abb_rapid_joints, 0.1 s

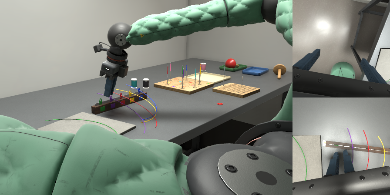R joints 118 43 -121 96 -83 64 25, 888 -256 75, 29 4 -96, 40 -91 9, 13. L joints 104 40 -92 85 100 -98 46, 876 235 170, 0 0 -100, 0 -100 0, 110. Torso joints 452. Camera -42 476 398, 68 -67 -28, -70 -71 1
T_ROB_R: MoveAbsJ [118.0,42.7,-121.4,95.9,-82.7,63.8,25.0], vmax, fine, tool0;
T_ROB_R: g_MoveTo 13.0;
T_ROB_L: MoveAbsJ [104.4,40.2,-92.0,85.3,100.0,-97.8,45.6], vmax, fine, tool0;
T_ROB_L: g_MoveTo 110.0;
Set_torso [452.3];

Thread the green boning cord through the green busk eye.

T_ROB_R: MoveAbsJ [116.7,36.9,-120.0,91.9,-76.5,67.7,17.2], vmax, fine, tool0;
T_ROB_L: MoveAbsJ [104.4,40.1,-92.0,85.1,100.0,-97.9,45.5], vmax, fine, tool0;
Set_torso [451.4];
